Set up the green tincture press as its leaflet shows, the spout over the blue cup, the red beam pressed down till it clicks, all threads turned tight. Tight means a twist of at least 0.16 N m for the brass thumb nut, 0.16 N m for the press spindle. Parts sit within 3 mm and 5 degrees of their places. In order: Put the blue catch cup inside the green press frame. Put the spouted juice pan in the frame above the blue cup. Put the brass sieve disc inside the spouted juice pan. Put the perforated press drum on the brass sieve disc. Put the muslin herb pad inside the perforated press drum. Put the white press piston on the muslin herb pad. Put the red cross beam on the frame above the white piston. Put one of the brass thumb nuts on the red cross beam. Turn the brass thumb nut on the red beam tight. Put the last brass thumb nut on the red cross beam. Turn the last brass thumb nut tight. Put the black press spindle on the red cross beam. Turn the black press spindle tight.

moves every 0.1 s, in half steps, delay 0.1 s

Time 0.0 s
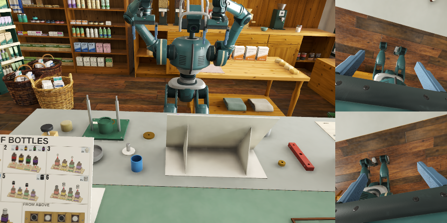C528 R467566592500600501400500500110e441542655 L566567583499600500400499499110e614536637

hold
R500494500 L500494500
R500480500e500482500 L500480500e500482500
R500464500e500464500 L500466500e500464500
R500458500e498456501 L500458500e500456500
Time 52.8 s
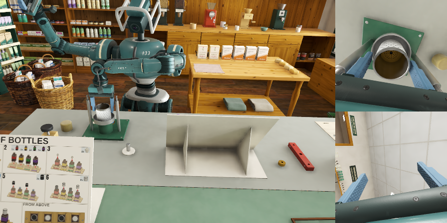C528 R343501530511434425496425566110e327590623 L423636505499600498400499499079e498576511

R505518470534436386500e493514445
R521512483534438391500e496500453 Le501498502
R520510495535446401500e501486462
R503512505536466417500e501486466
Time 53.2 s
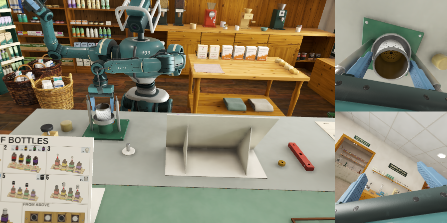C528 R344504525501452412417451526110e326591613 L423637505499600498400499499079e498576511

R475518508539486435500e501484470
R456524511537500450500e503478474
R447528515537510459500
R448534522539512462500
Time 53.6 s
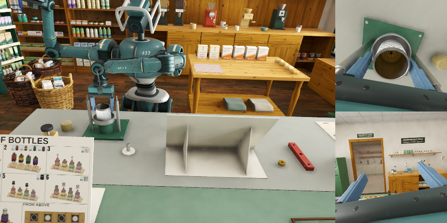C528 R339508526492479402401490510110e327587607 L423637505499600498400499499079e498576511

R455536527538512465500
R466542531539510467500
R480550528544508467500
R504568507551502468500
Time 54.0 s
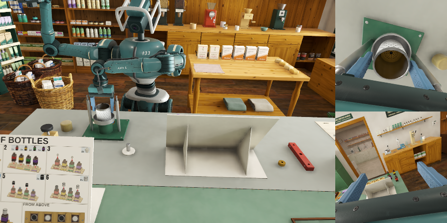C528 R330516532484511402402512518110e328582603 L423636505499600498400499499079e498575511

R537592463559494475500e511470459
R562606428560488485500e511472461
R570606417556486492500e512478462
R569604427550486493500e512488458
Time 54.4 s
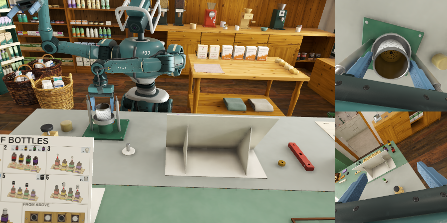C528 R339536523493552415404519520110e330576595 L423637505499600498400499499079e498576511

R565602438546486494500e512490462
R560602450545488495500e512490467
R554596464543492496500e512492470
R549592473539494498500e512488471
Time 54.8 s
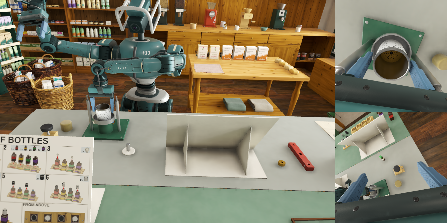C528 R353558511502578438403516518110e333574587 L423637505499600498400499499079e498575511

R545586482538494499500e512490474
R538580490536496500500e512494471
R533574495534498501500e512492476
R528568497532500502500e512494478
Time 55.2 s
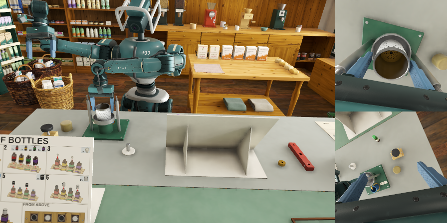C528 R362576507504592462402511518110e335572581 L423636505499600498400499499079e498575511

R523560502530500501500e511492481
R519554506527500500500e510494484
R514546506523502502500e509494487
R514540506521502503500e509496487
